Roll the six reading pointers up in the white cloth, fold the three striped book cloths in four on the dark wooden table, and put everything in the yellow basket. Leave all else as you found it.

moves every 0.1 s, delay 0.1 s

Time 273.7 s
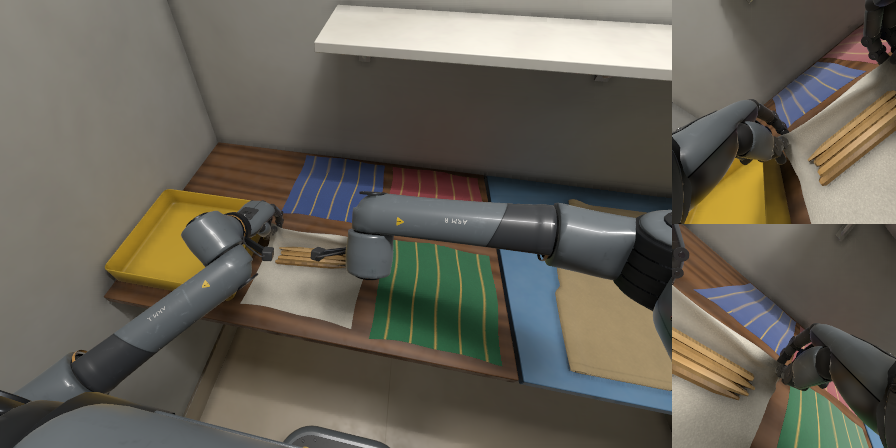C550 R513641354503598520514480597000t521550620i525565623m506543622r486543556e588566294 L460642361505598520476521405000t519442618i526429624m506463619r486458556e399606255 E511550

hold
hold
hold
hold
hold
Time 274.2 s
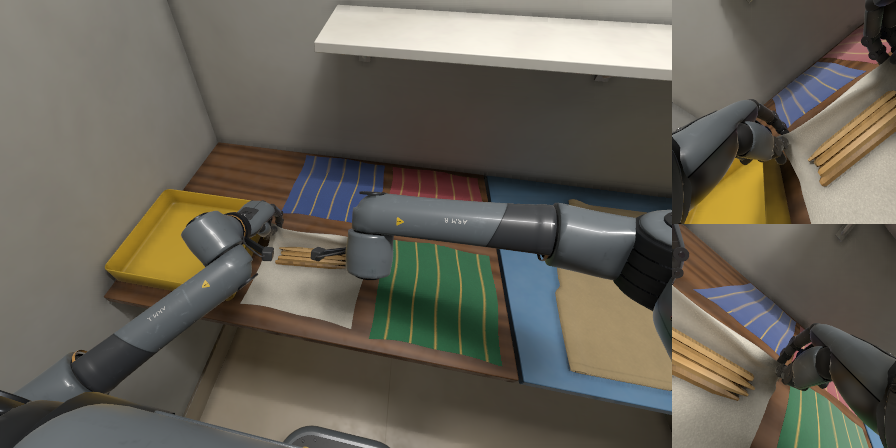C550 R513641354503598520514480597000t521550620i525565623m506543622r486543556e588566294 L460642361505598520476521405000t519442618i526429624m506463619r486458556e399606255 E511550

hold
L499500500
hold
hold
hold
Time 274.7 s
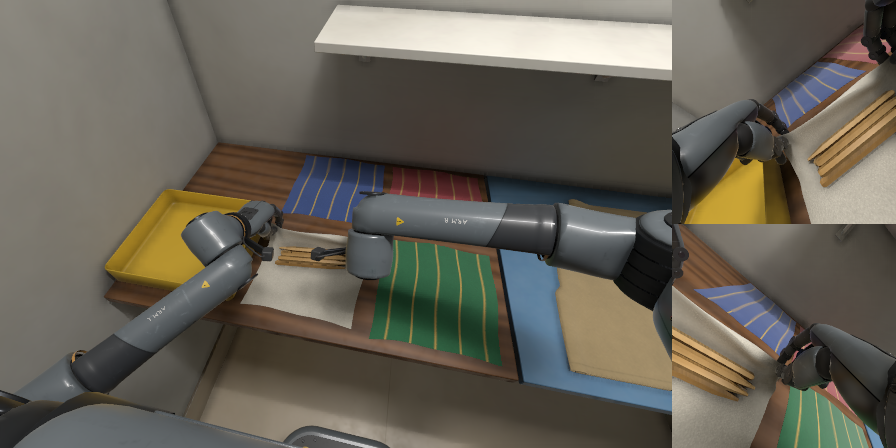C550 R513641354503598520514480597000t521550620i525565623m506543622r486543556e588566294 L460642361505598520476521405000t519442618i526429624m506463619r486458556e399606255 E511550

hold
hold
hold
R501500499501500500500 L499500499
R500500498
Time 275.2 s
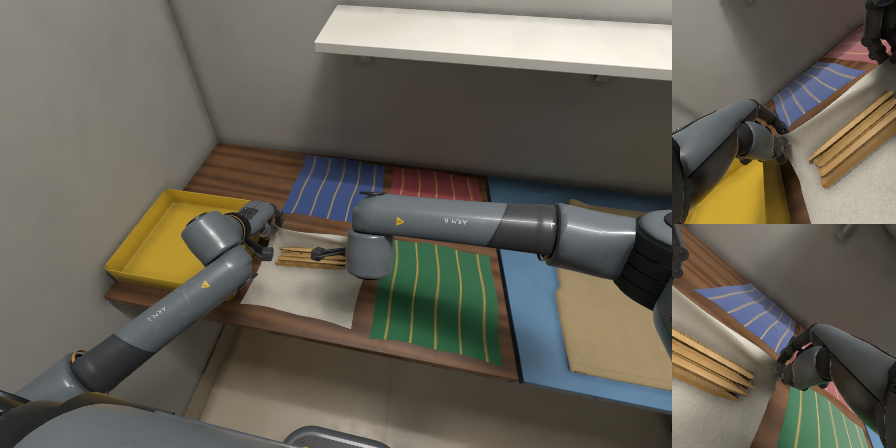C550 R513641354503598520514480597000t521550620i525565623m506543622r486543556e588566294 L460642360505598520476521405000t519442618i526429624m506463619r486458556e399606255 E511550

R500500497 L499500498501500500500
R500499497501501499500 L499500496502499499500
R500499496 L498500495502499499500
R499499494502500500500 L498500494502500500500
R499500493503500500500 L498500493502500500500
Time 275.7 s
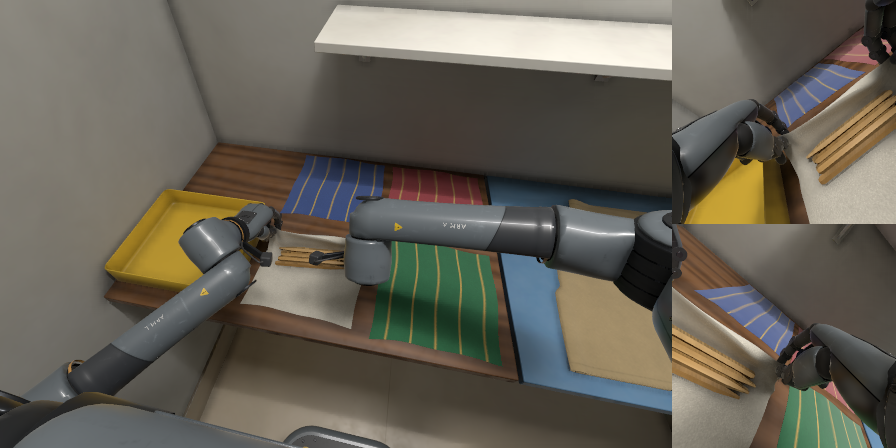C550 R512641352504597522515477596000t521550620i525565623m506543622r486543556e588566294 L460642359506597523477524406000t519442618i526429624m506463619r486458556e399607252 E511550

R499500493e499498501 L498501493502499500500e498499490
R498500493502500499500e497495503 L498501493503499499500
R498500493503500499500e496493504 L498501492503500499500
R498500492503500500500e496493504 L498501492502500499500
R499500492502500500500e495493504 L498501492502500500500
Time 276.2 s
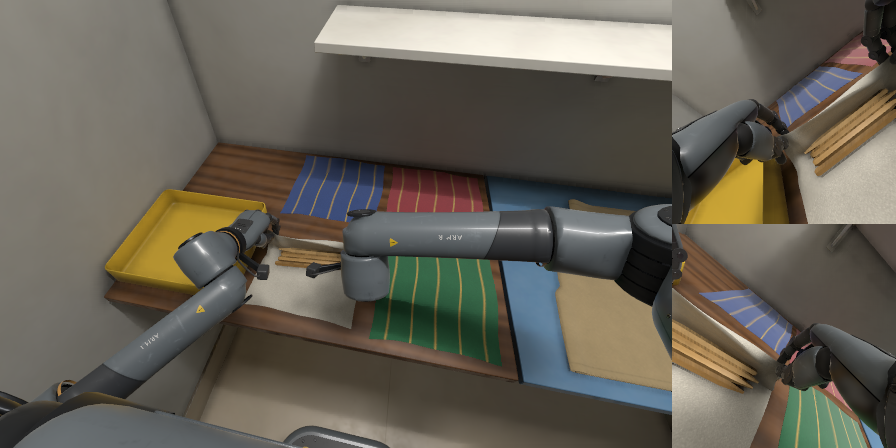C550 R511641348504596527514472595000t521550620i525565623m506543622r486543556e587564295 L459642355507596528477528407000t519442618i526429624m506463619r486458556e399607246 E511550

R499501493502500499500e495494504 L498502492502499500500
R499502493502500499500e495497503 L498503492503499499500
R499504493502500500500e495497503 L498504492503500499500
R499504493503500500500e494498503 L498504493502500500500
R499505493e493496504 L498505493502500500500
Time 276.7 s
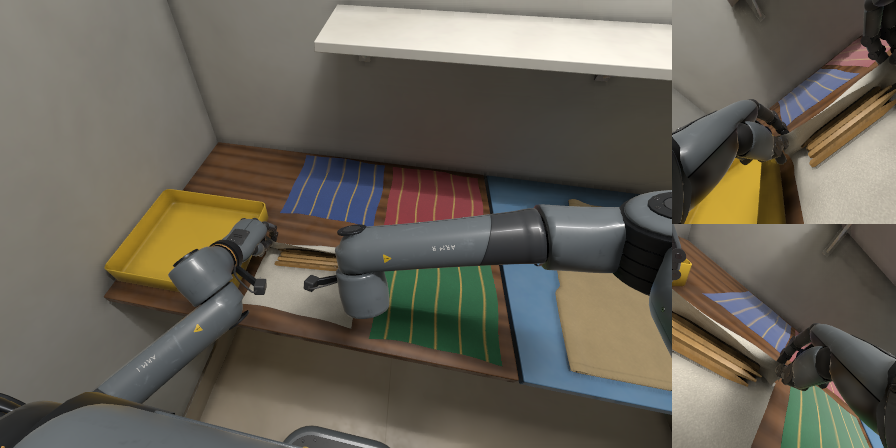C550 R511642345505595531514468594000t521550620i525565623m506543622r486543556e585561297 L459644351508594532478533408000t519442618i526429624m506463619r486458556e400607239 E511550

R499505493502500499500e489493506 L498506493502500499500
R499505493e489492506 L497506493502500499500
R499505493501501500500e489494505 L497505493
R499506494501501500500e490497504 L498506493501499500500
R499507494e492499503 L498507493501499500500
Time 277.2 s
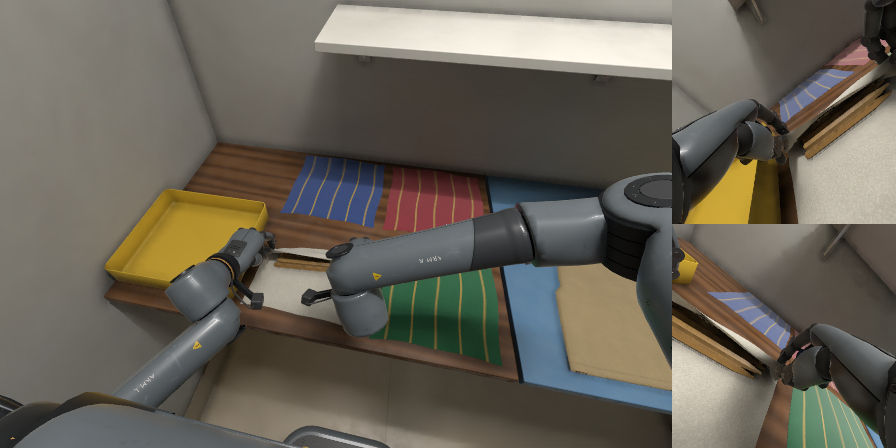C550 R510645341505594535515465593000t521551620i525565623m506543622r486543556e580558300 L458646347509593535478536409000t519442618i526429624m506463619r486458556e402607232 E511550

R500507494501500500500e492498503 L498508494501500500500
R500507495e491498503 L498508494501500500500
R500507496e493500502 L498508495
R500507497500500499500e494500502 L498507497
R500506498e496502501 L499506498
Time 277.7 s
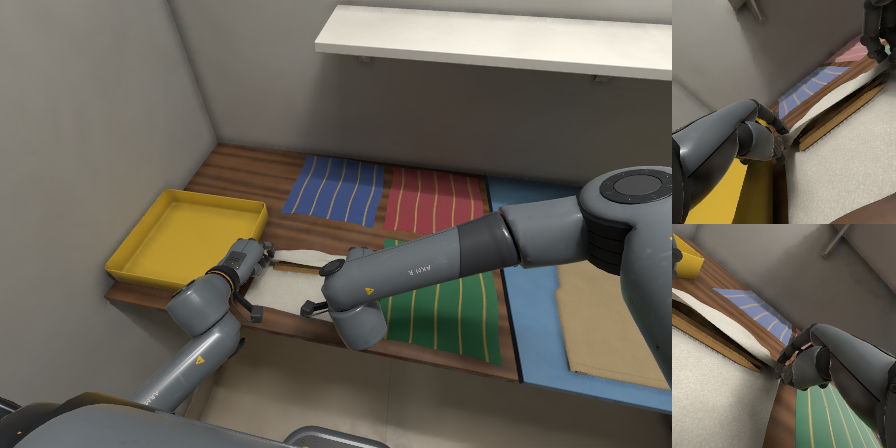C550 R510649338505593536514464592000t521551620i525565623m506543622r486543556e575558301 L458651344509593537478538410000t519442618i526429624m506463619r486458556e405608227 E511550

R500504499e496501501 L499505499
R501503499e496496502 L499504499
R501502499e494496502
Re496498501
L499501500
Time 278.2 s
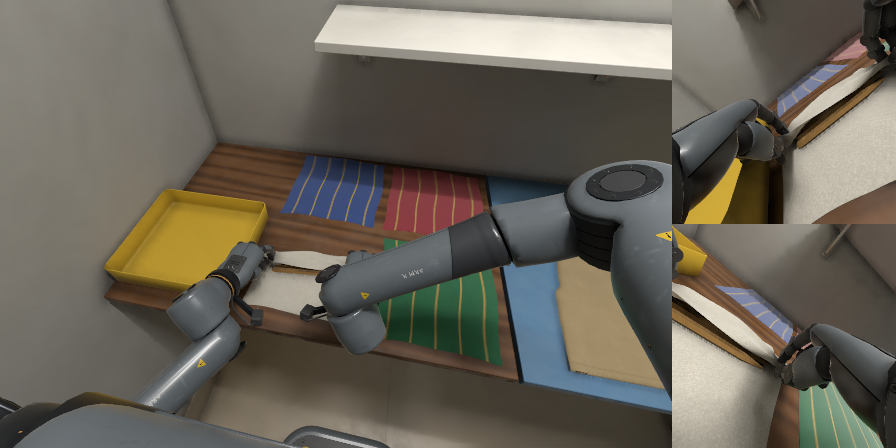C550 R509650338506593536514464592000t521551620i525565623m506543622r486543556e572557302 L457652343509593537478538410000t519442618i526429624m506463619r486458556e406608225 E511550

hold
hold
hold
hold
hold
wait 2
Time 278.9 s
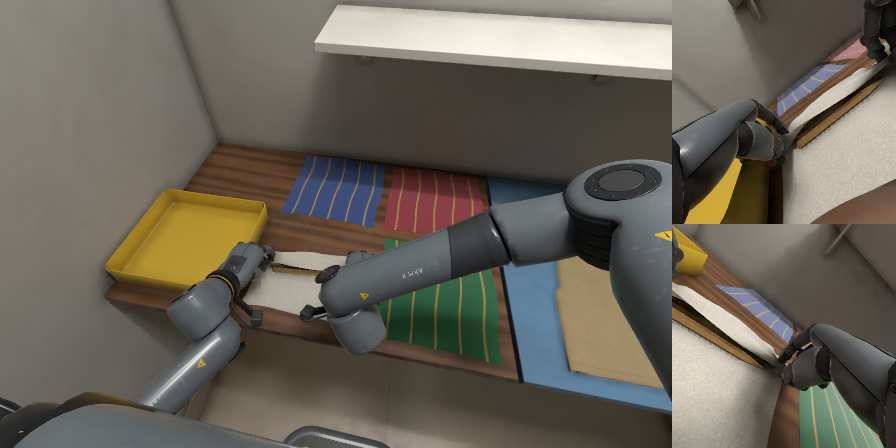C550 R509650338506593536514464592000t521551620i525565623m506543622r486543556e572557302 L457652343509593537478538410000t519442618i526429624m506463619r486458556e406608225 E511550

hold
hold
R501500500499500501500e499495501 L499500500499500500500
R501499500498500501500t498507496i500494499m500499498r500499502e497491502 L500499500498500500500t500499498i499509498m500495501r500500502
R500498501t497490501i500499500m500513501r500497506e496491502 L500498501497500501500t499517504i500506500m500486504r500501505
